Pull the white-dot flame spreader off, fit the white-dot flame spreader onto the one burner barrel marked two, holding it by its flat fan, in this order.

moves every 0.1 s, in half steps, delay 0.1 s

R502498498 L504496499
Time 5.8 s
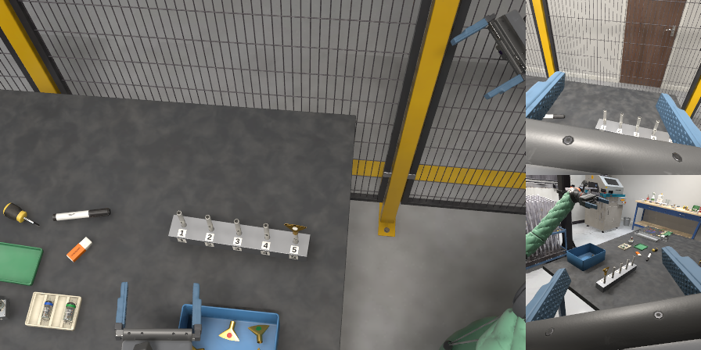C563 R586776439414507450451465580110e724859449 L444786340497507600599517502110e542861266

R495504497 L508498508497502503500
R483514492498498498491 L517500524492506507491
R461536483499494494500 L533508554484512515500
R436560475498492491484 L551516583474518527494
R423572470496490489500 L564524598468520534500
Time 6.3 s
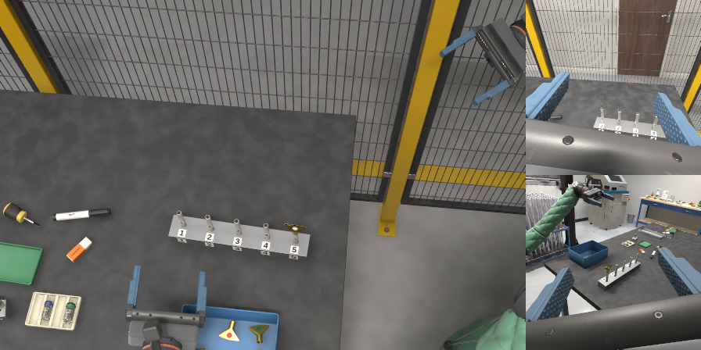C563 R579783436415510448448467579094e720860449 L449788349503516599597525493095e541859265

R421574468496490489493 L571530596465522537493
R421576466498490489500e438512484 L578536591462522541500
R424576465499490487493e436512484 L579540585459522544494
R422576462499490487500e434508485 L583546580456522550500
R424574465499492487492e438504486 L581552569456522552493
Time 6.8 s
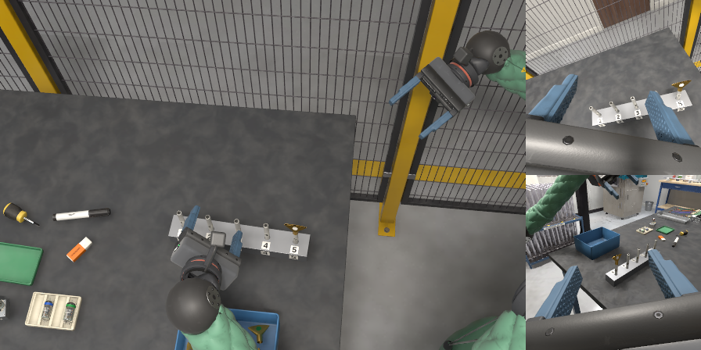C563 R556805427423517439437476574080e705863444 L468799375509553584577550460082e531850258

R424576465499492487500 L579556559455522554500
R422578462499492487493 L577560548455522556494
R423578460499492487500 L572562536455522556500
R423578458499492487493 L570564526453522555493
R427574459499492487500e429498480 L562560516455522554500
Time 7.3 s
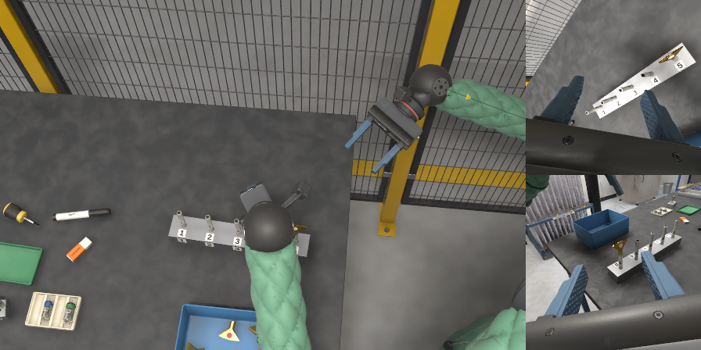C563 R534827416430524432428485568058e689864440 L488817390487584553537554424062e514830250

R433570460499492487500e431496479 L556554508458522550500
R435570459499492487493e431494479 L553554502457524548494e422420546
R441566460501494488500 L548550494459524544500e452470561
R442564456500494490496 L545546490460522542495e467500564
R448558456500494490500 L542540487461522536500
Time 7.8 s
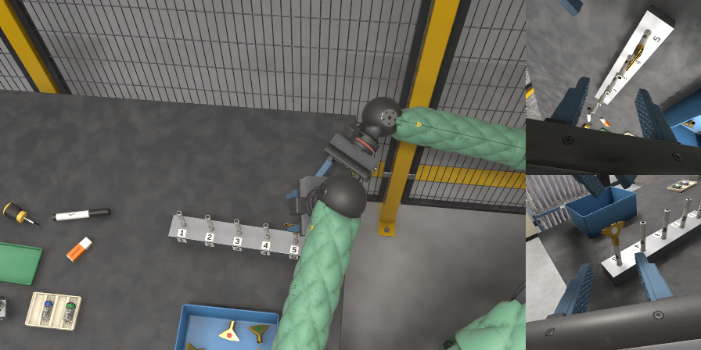C563 R515847405439531427422495562047e672864433 L501833391455586524498526403051e494809258

R460548460500494492500 L536534487467520529500
R474532470501496494500 L526524492477514521500
R488516481501500496500 L516512493485508511500
R498506491500500498500 L509504496493504505500
R503500497500500500497
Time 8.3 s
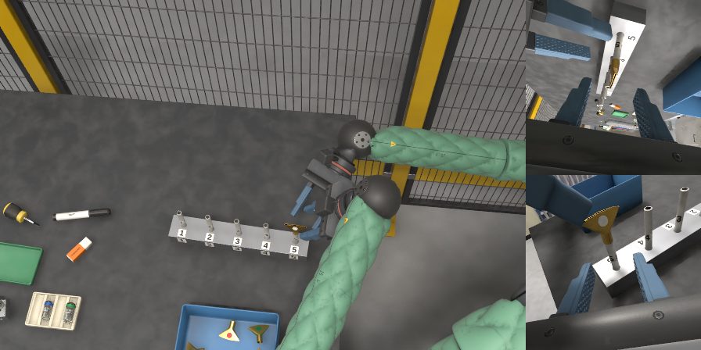C563 R507858396444534424420500559047e662862429 L507840389440579511482500402051e491812269

R502496500500500500497
R502498500500500500497
hold
hold
hold
hold
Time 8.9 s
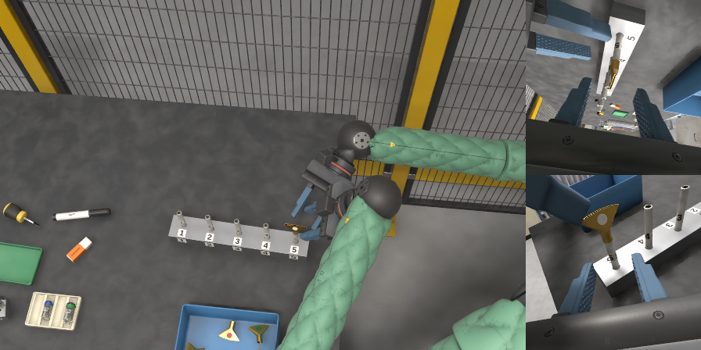C563 R507858396444534424419500559044e661862429 L508840389440579511482500402051e491813269

hold
hold
R505494497 L506496499
hold
R504494499
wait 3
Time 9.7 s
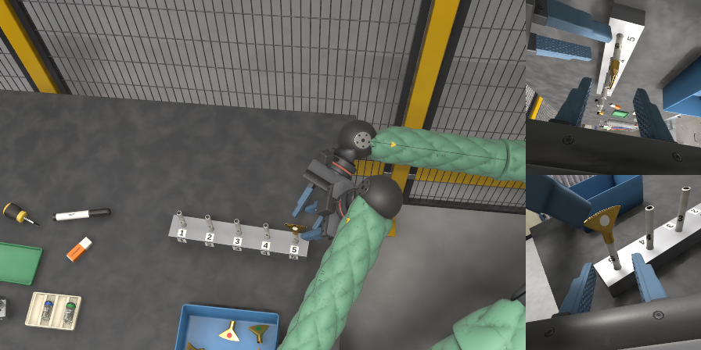C563 R507857396444534424419500559044e662862429 L508840389440579511482500402051e491813269

R499500494500500500497 L496502501500500500494
R494504489 L487508501500500500483
R488508481 L479516503
R485508476 L474522505500500500486
R485510476 L476522505
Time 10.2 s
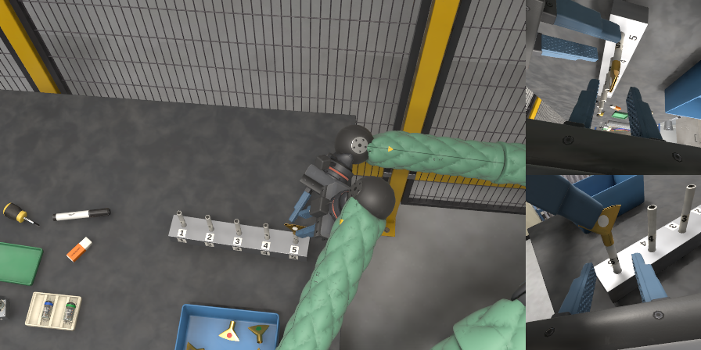C563 R505859393444534424419500559044e660862428 L504843389440579511482500402028e491812268

R484508478 L485516503
R488506479500500500486 L491510502
R491504484500500500485 L498504502
R494502489 L500500500
R497498493 L502498500500502502497
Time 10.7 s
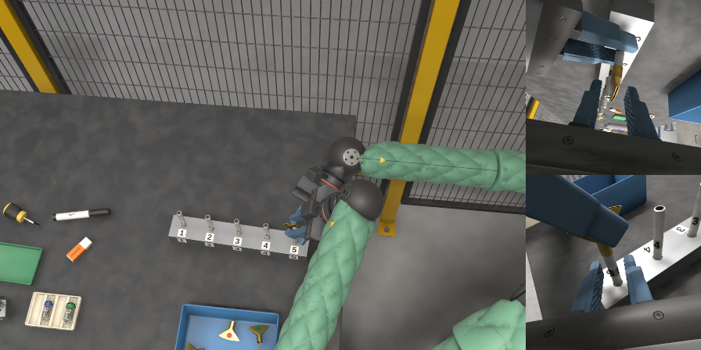C563 R501862388444534424419500559026e657862424 L500848390440579511482500402028e491811267

R501498496e488500489 L502496500
L502496498500500500500
hold
R502496500502500500474 L502496498500500500474
hold
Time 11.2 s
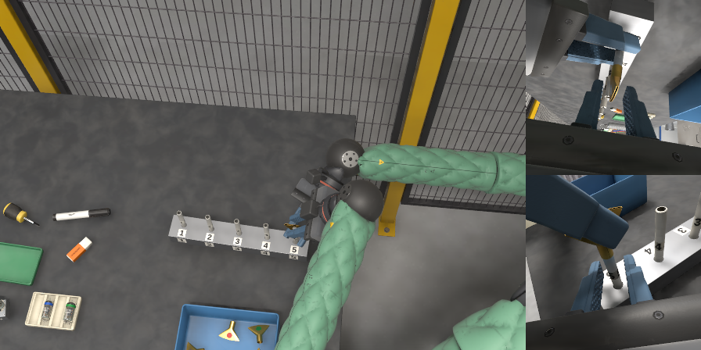C563 R500862387444534424419500559026e656863423 L500847390440579511482500402015e491811267

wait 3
R502496498
hold
hold
L504494501
L504488501e495494503
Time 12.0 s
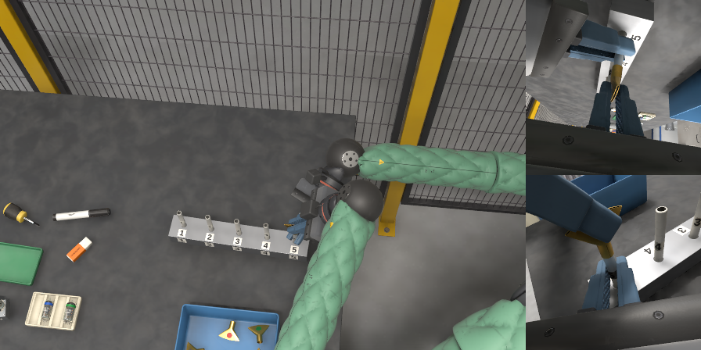C563 R500862387444535424419500559010e656863423 L500847390440579511482500402008e491811267

L502482498
L502478498
L504480499
L504480499
L504482501
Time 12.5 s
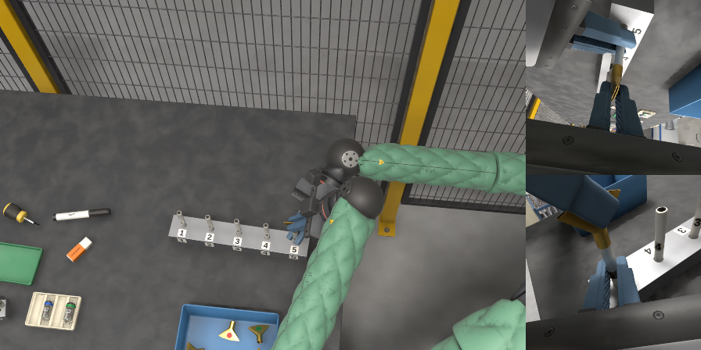C563 R500862387444535424419500559010e656863423 L500844390440579511482500402008e490809267

L502486500
hold
hold
hold
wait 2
R502496498500500502530 L489490502
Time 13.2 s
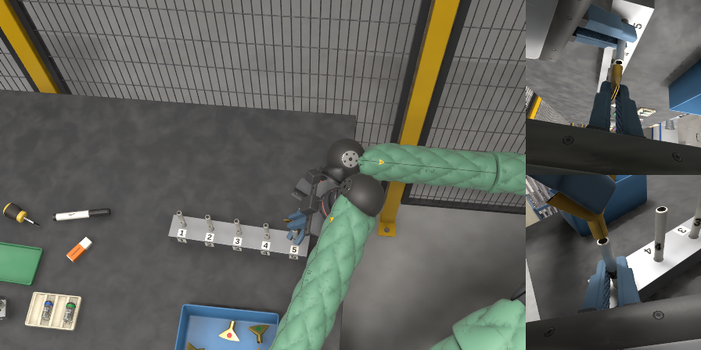C563 R500862387444535424419500559010e656863423 L500842390440579511482500402008e489809268

L470484506
L442480512
L416478516
L408482518e483458494
R505496503 L402484519e484462498
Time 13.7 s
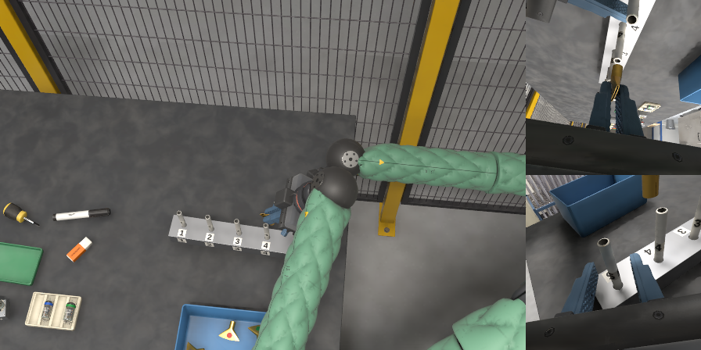C563 R500862387444534424419499559040e656863423 L485838393440579511482499402008e487803266

R513490513 L403490519e489476502
R525482526 L406494518e493486505
R539470546 L414502518e494494507
R550460562500500500500 L423506516e498506510
R551452565 L446510511
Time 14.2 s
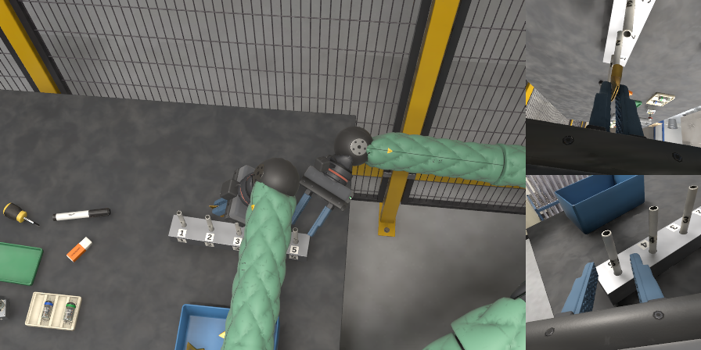C563 R506858395444534425420499559040e660863427 L458838398440579511482500402008e484795266

R542452550 L474514505
R531462536 L490512500
R520474521 L498508498
R509484506
L504500499
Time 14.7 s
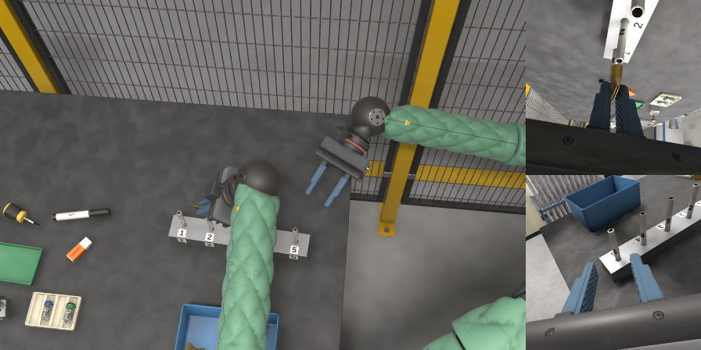C563 R514848406444534424420499559040e667861436 L452841399440579511482500402008e484796267

hold
hold
hold
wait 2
L503494497
hold
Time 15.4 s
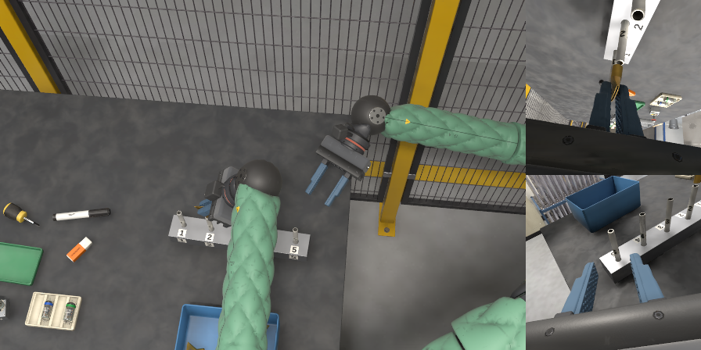C563 R514848406444534424419500559040e667861436 L452842399440579511481500402008e484797267

hold
L502496498
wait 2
L502502498
L500506498
L500504498
L502502498
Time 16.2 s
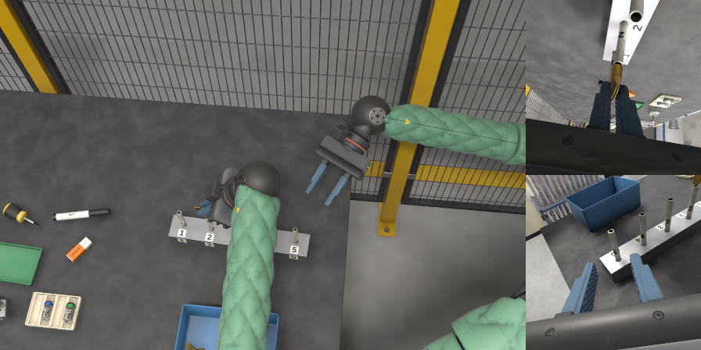C563 R514848406444534424419500559040e667861436 L452843399440579511482500402008e484797267

L504502499
L502502498
L502502498
L502502498
hold
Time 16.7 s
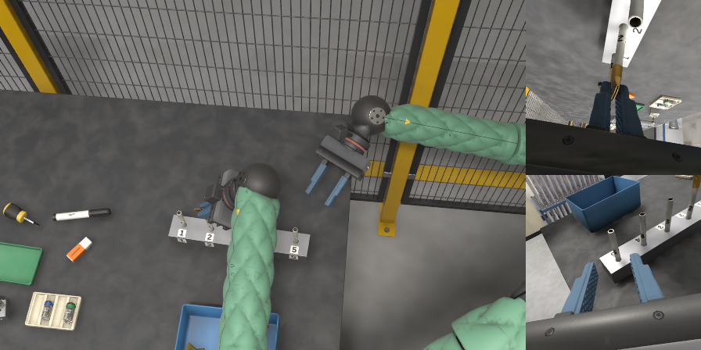C563 R514848406444534424419500559040e667861436 L452844399440579511482500402008e484798267

hold
hold
L504502499
L504508499
L502510498
L502508498
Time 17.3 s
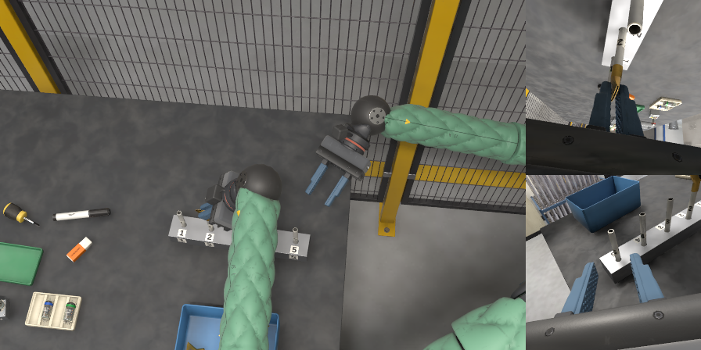C563 R514848406444534424419500559040e667861436 L452846399440579511482500402008e485798267

L502506498
L502504498
hold
hold
hold
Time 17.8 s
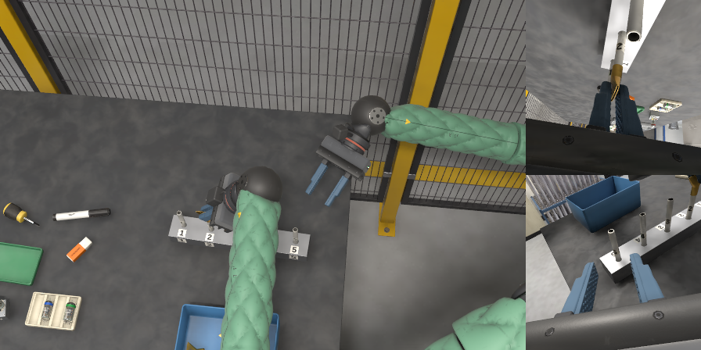C563 R515848406444534424419499559040e667861436 L452847399439579511482500402008e485799267

L500496498
L502492498
L502490498
hold
hold
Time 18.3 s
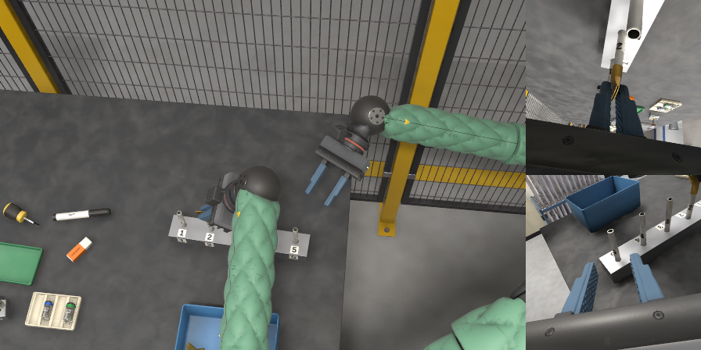C563 R514849406444534424419500559040e667861436 L452847399440579511482500402008e485799267

hold
hold
L502500500
L502504500
L502502498
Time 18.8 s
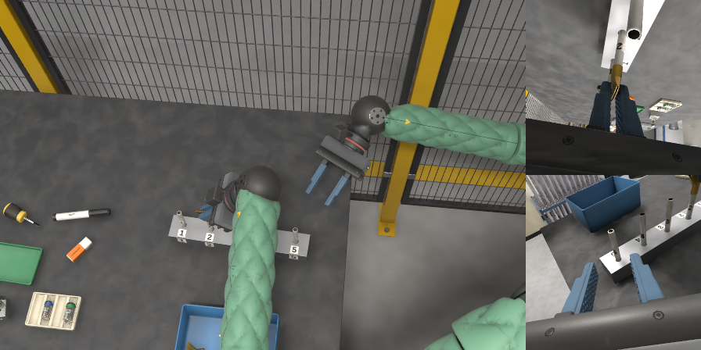C563 R514848406444534424419500559040e667861436 L452847399440579511482500402008e485799267

L502500498
L502500498
hold
hold
L502500498500500500537
L502498498
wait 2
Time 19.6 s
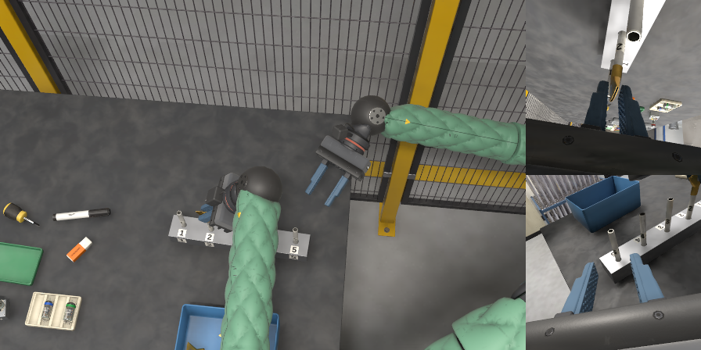C563 R514848406444534424419500559040e667861436 L452848399440579511482500402025e485799267

hold
L504488499
L511458496
L522426495e489474504
L539412492e487470503
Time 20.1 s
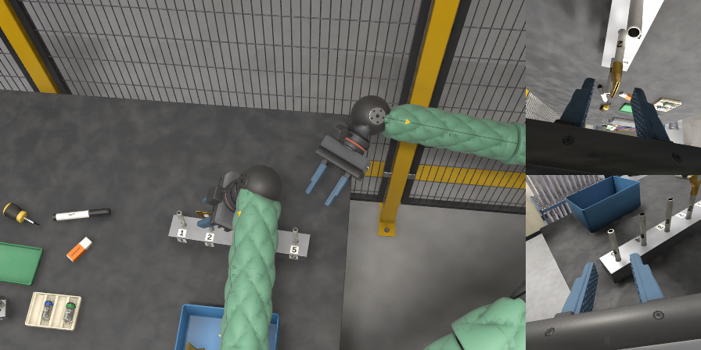C563 R514848406444534424419500559040e667861436 L453844399440579511481500402045e485798267

L549416490e489476504
L535452491
L515482495
L502498498
hold
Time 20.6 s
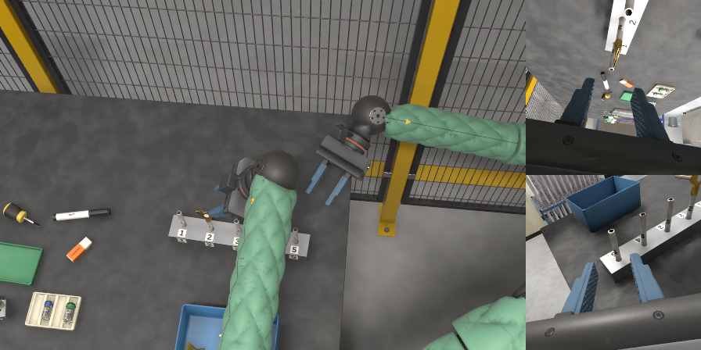C563 R515848406444534424419500559040e667861436 L461829397439579511481500402045e482791266

L502496498
hold
L504494499
hold
hold
